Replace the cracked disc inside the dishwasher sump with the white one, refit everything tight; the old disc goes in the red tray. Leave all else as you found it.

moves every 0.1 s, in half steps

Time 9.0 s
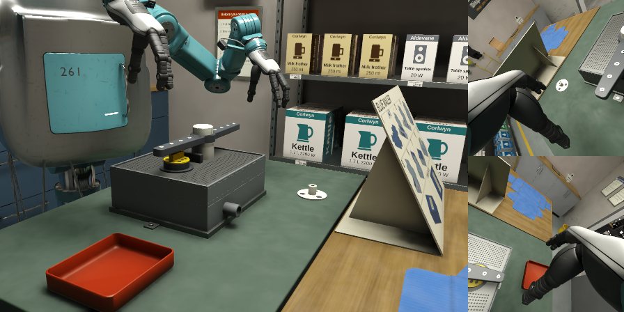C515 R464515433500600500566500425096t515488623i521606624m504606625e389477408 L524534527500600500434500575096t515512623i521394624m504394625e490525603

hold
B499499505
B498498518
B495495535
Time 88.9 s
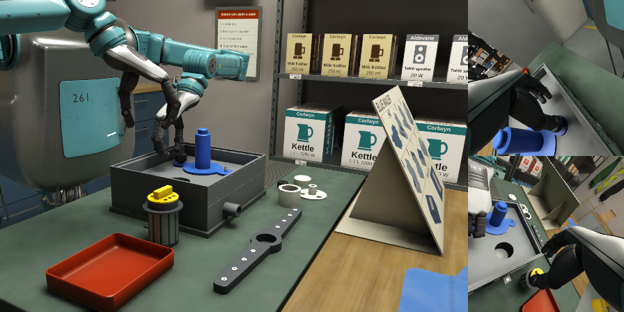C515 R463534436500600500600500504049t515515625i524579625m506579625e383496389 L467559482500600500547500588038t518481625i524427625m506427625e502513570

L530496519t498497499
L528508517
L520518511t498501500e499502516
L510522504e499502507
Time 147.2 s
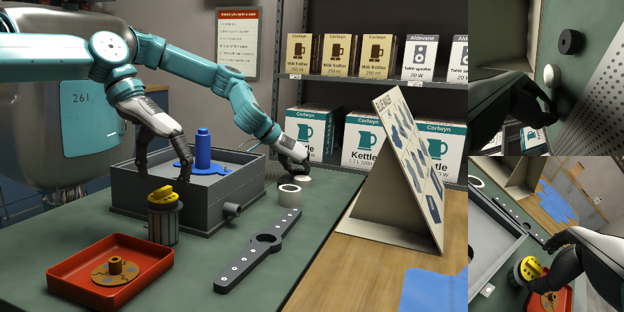C515 R472555420500600500588500453068t515505624i523588626m506588625e389506390 L550583522530577557412500547012t516473624i516435625m507455562e498527576

Lt500501500i500499500
Li500499500
L500498500t499502500i500498500
Lt500502500i500498500
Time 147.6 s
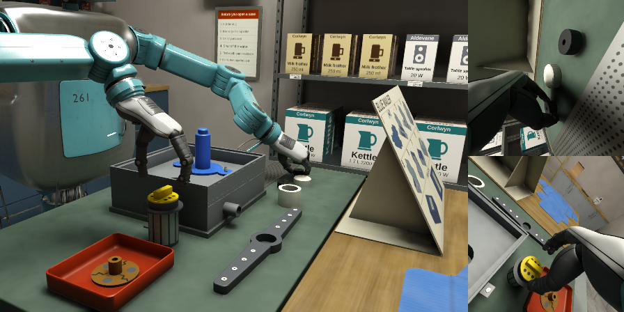C515 R472555420500600500588500453068t515505624i523588626m506588625e389506390 L550583522530577557412500547016t515475624i515433625m507455562e498527576

Lt500506500i500494500m500501502
Lt500511500i500489500m500501506
Lt500514500i500485500
Lm500500506
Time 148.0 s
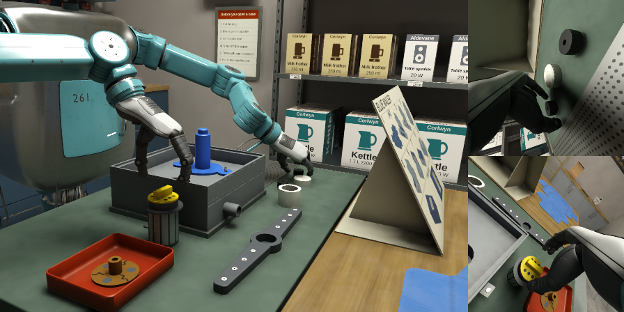C515 R472555420500600500588500453068t515505624i523588626m506588625e389506390 L550583522530577557412500547034t515487624i515419625m507456568e498527576

Lm499500506
Lm499500505
hold
Lm500500502
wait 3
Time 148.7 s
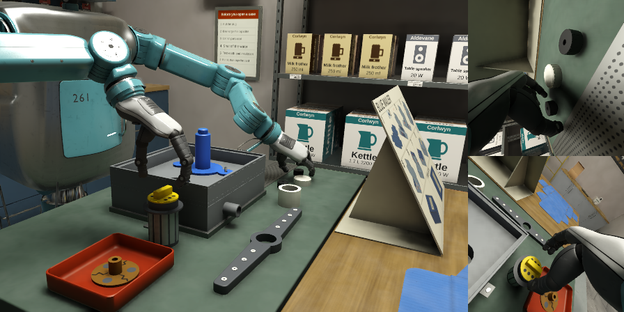C515 R472555420500600500588500453068t515505624i523588626m506588625e389506390 L550583522530577557412500547039t516491624i515416625m506456574e498527576

L501494501494500503500
L501486501487502507500t500502500i500498500
L501482504483506511500t500505500i500495500
L501484504483510514500
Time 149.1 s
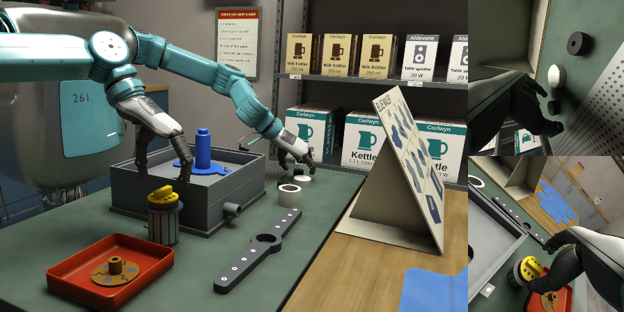C515 R472555420500600500589500453068t515505624i523588626m506588625e389506390 L550581522528582550413500549042t515492624i515414625m506456574e498525580

L501488504482516515500
L501492504480520520500
L500492506480522520500
L501490504479524518500
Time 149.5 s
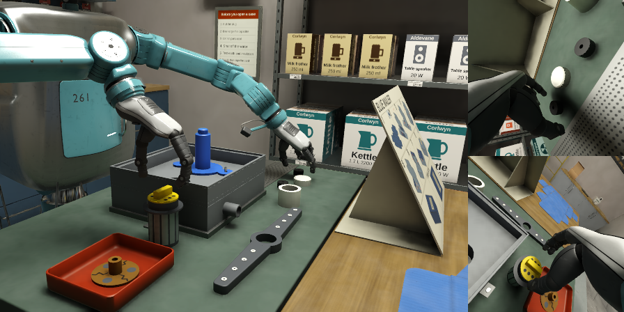C515 R472555420500600500588500453068t515505624i523588626m506588625e389506390 L550579523522591536420496560046t515495624i515411625m506456574e497522589

L501492504479524518500
L503492506480522520500
L503492506480522520500
L503490506480522520500
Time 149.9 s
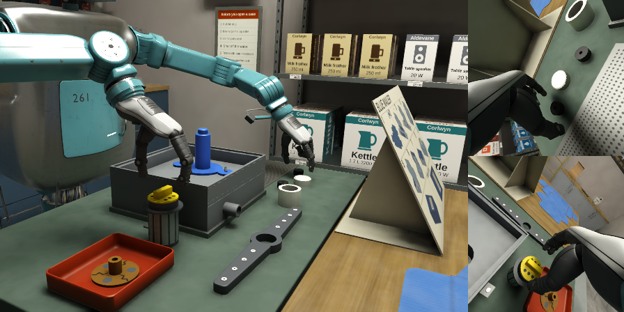C515 R472555420500600500588500453068t515505624i523588626m506588625e389506390 L550578523514597519432496573046t515495624i515411625m506456574e495520596

L503492506480522520500
L503490503479522518500e496488516
L503492503482520515500e499490510
L501494501486514511500
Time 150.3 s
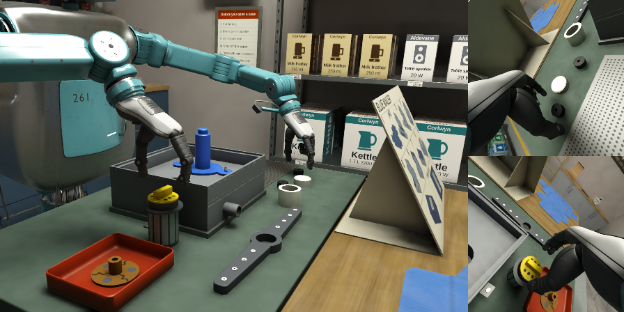C515 R472555420500600500588500453068t515505624i523588626m506588625e389506390 L551576523503600504444499583046t515495624i515411625m506456574e495518600

L500498500491508508500
hold
hold
hold
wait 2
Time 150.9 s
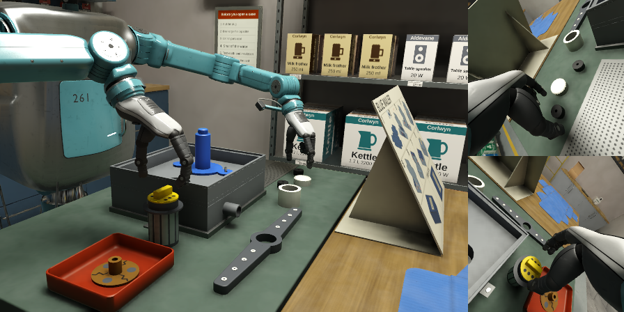C515 R472555420500600500588500453068t515505624i523588626m506588625e389506390 L551575523500600500447500585046t515495624i515411625m506456574e495518600

L499502501
hold
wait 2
Lt500501500i500499500
Lt500505501i502494501m500499512
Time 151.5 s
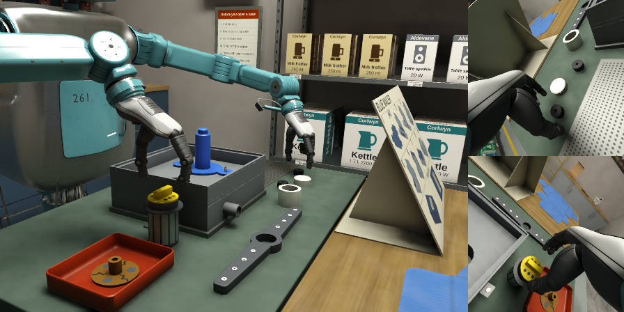C515 R472555420500600500588500453068t515505624i523588626m506588625e389506390 L550576523500600500447500585047t515496624i515410625m506456575e494518600

Lt500510501i505489501m499488533
Lt500513499i506486499m499459546
Lt500511498i506490498m501445535
Lm502453515
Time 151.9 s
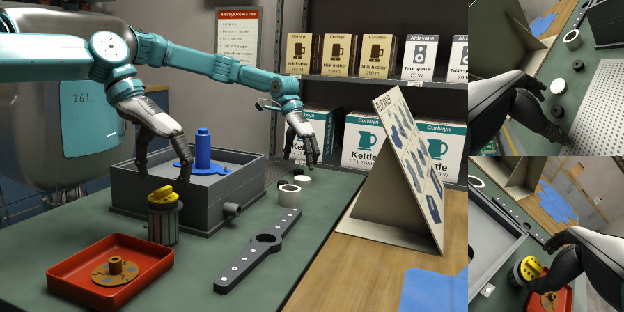C515 R472555420500600500588500453068t515505624i523588626m506588625e389506390 L550576523500600500447500585092t515510624i522395625m506411625e494518600

Lm501473502
hold
Lm500496500
L500502500t500495501i500505501m500508500
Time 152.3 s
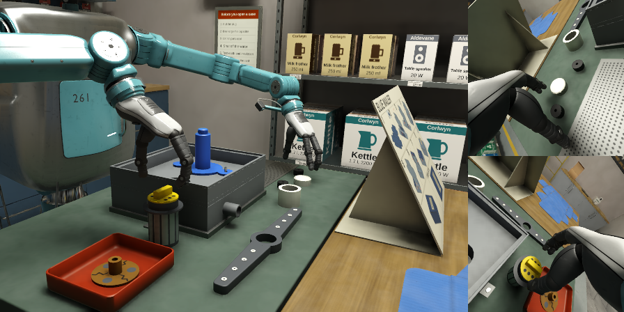C515 R472555420500600500588500453068t515505624i523588626m506588625e389506390 L550576523500600500447500585096t515512623i523394624m506394625e494518600

Lt500490501i500511501m500512500
L500502500500496500500t500486501i500512501m500512500
L500502500500494500500t500487500i500511500m500512500
L500502500500492500500t500488500i500511500m500512500
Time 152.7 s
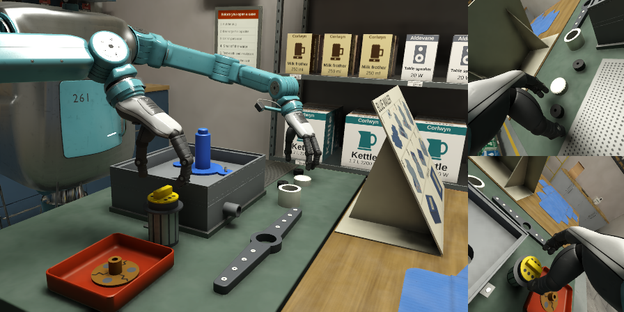C515 R472555420500600500588500453068t515505624i523588626m506588625e389506390 L550576523500600500445500583070t515496624i523410626m506411625e494518600

L500504500500490500500t500488500i500511500m500512500
L500504500500490500500t500487500i500511500m500512500
L499504501500490500500t500489500i500511500m500511500
L500504500500488500500t500499500i500501500m500501500
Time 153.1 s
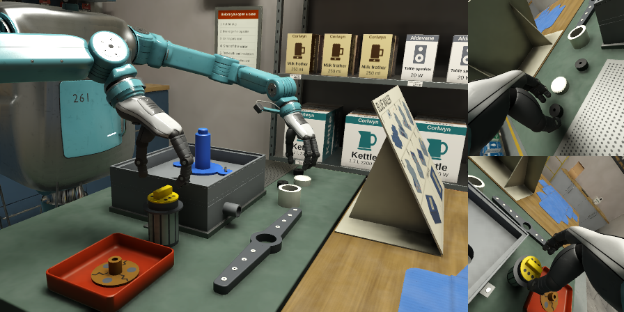C515 R472555420500600500588500453068t515505624i523588626m506588625e389506390 L550577523500600500439500579042t515482624i523424626m506425625e494518600

L500506500500488500500t500494499i500503499m500503499
L499506499500490500500t500498500i500504500m500502500
L499510499500492500500t500499500i500502500m500502500
L500512500t500495500i500504500m500504500
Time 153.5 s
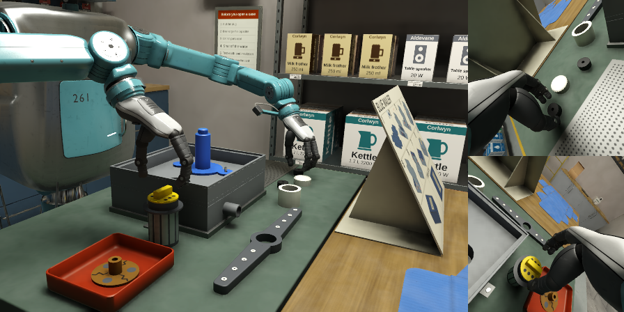C515 R472555420500600500588500453068t515505624i523588626m506588625e389506390 L550579523500600500433500574039t515480624i523426625m506426625e494519600

L500514500t500499500i500501500m500501500
L500512500t500495499i500503499m500502499
L500510500t500502500i501500500m500499500
L500508500
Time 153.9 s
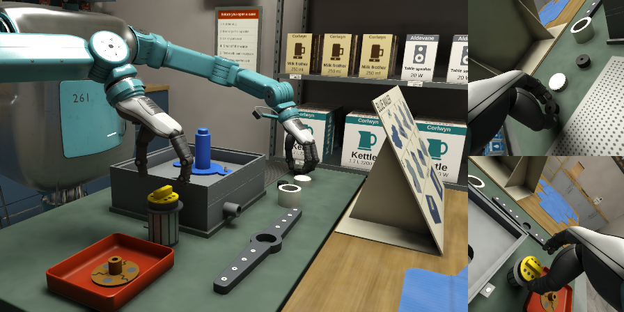C515 R472555420500600500588500453068t515505624i523588626m506588625e389506390 L550581523500600500433500574034t515477624i524428625m506428625e494520600

L500508500
L500506500
L500504500
hold
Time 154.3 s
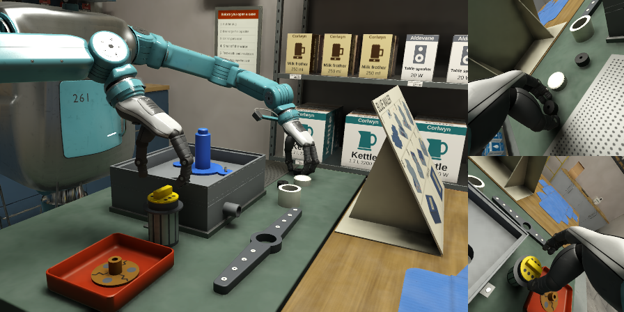C515 R472555420500600500588500453068t515505624i523588626m506588625e389506390 L550582523500600500433500574037t515479624i524428625m506427625e494520600

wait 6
L501500499t500495500i500505500m500504500
hold
L501502499i500505500m500504500
Lt500496500i500505500m500504500
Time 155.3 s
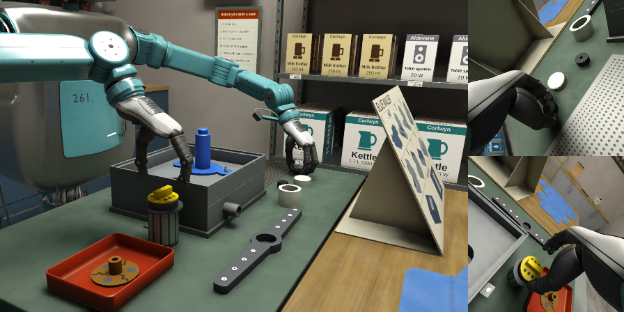C515 R472555420500600500588500453068t515505624i523588626m506588625e389506390 L550582523500600500433500574028t515475624i524432625m506431625e494521600

Li500505500m500504500
Lt500496500i500505500m500504500
Lt500501500i499500500m500505500
Lt500497499i499502499m500500499
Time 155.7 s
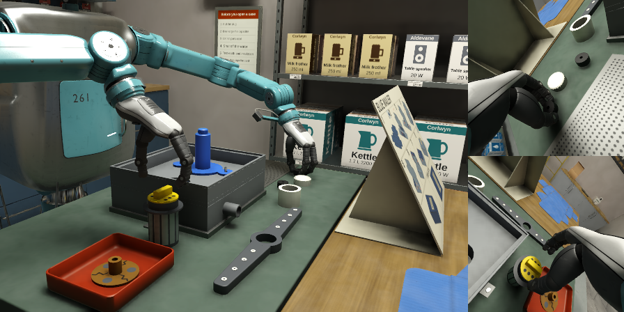C515 R472555420500600500588500453068t515505624i523588626m506588625e389506390 L550582523500600500433500574023t515474625i524436626m506435625e494521600

Lt500492498i499504499m500502499
L500498500t500489498
L500484500t501491498i499504499m500503499
L499466499t501491498i499506498m500505498
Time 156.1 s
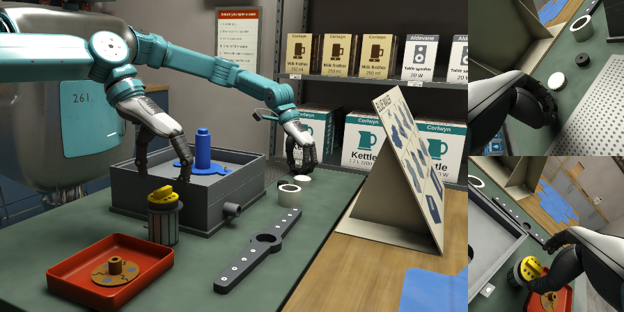C515 R472555420500600500588500453068t515505624i523588626m506588625e389506390 L550581523500600500433500574021t515472624i524436626m506434625e494520600

L483446491500508500500
L463432483500516500500
L441428471500520500500t501490498
L424432463500518500500
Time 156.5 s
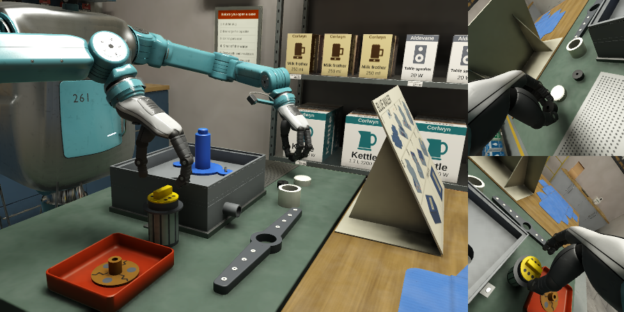C515 R472555420500600500588500453068t515505624i523588626m506588625e389506390 L544569520500600500440500580021t515472624i524437625m506435625e494516602

L413436457500516500500t501488497i499506498m500506498e503474503
L410440457501514501500t501487496i499507498
L408444456501514501500
L407446454500512500500
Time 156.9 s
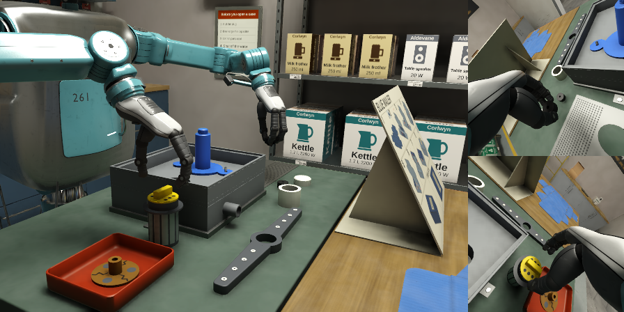C515 R472555420500600500588500453068t515505624i523588626m506588625e389506390 L525556511500600500449500586020t515471624i524437625m506435625e495512602

L407448454499512501500
L407450454500512503500
L405452453501514501500
L403454453500514500500e520480449
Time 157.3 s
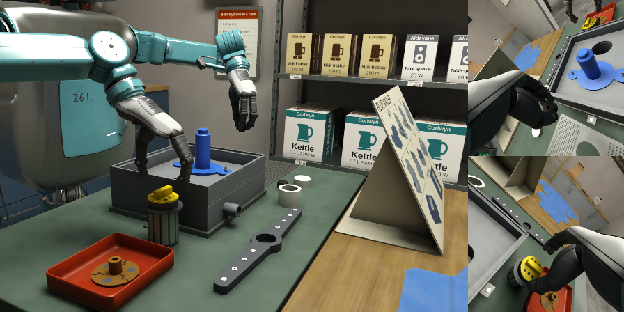C515 R472555420500600500588500453068t515505624i523588626m506588625e389506390 L506546501500600500457500590020t515471624i524437625m506435625e498509595

L403456453500514500500e521478445
L403460453500514500500e520478432
L401466451500516503500
L403474453500518503500
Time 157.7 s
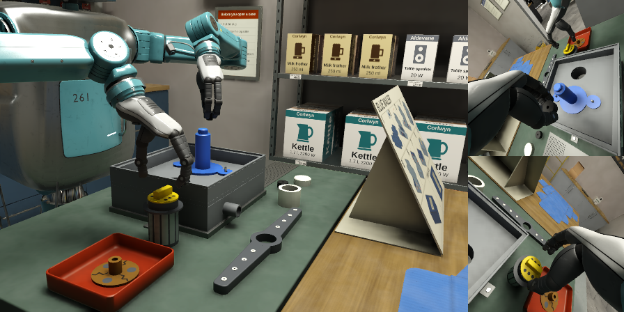C515 R472555420500600500588500453068t515505624i523588626m506588625e389506390 L485537492500600500466500594020t515471624i524437625m506435625e502505582

L417502461500520500500
L438530469500520500500
L466556483499514501500
L489570494
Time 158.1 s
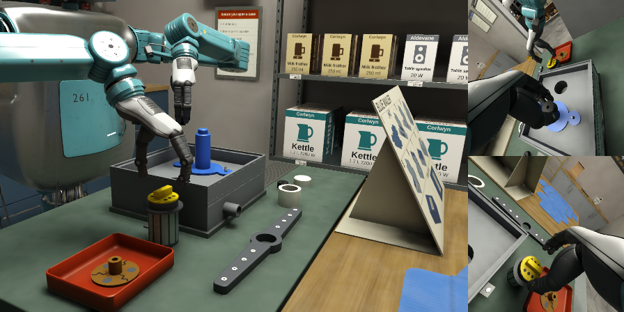C515 R472555420500600500588500453068t515505624i523588626m506588625e389506390 L472542485500600500479500598020t515471624i524437625m506435625e503508571

L499576501500502500500
L500574500
L500560500e494530508
L500544500e496520507
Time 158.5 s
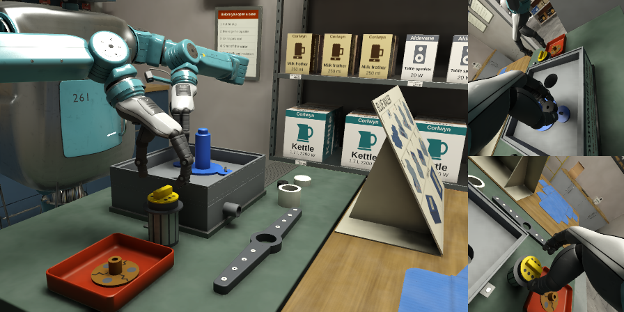C515 R472555420500600500588500453068t515505624i523588626m506588625e389506390 L471556485500600500479500598020t515471624i524437625m506435625e501517573

L501522501
L500508500
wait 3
L500500500
L499502501
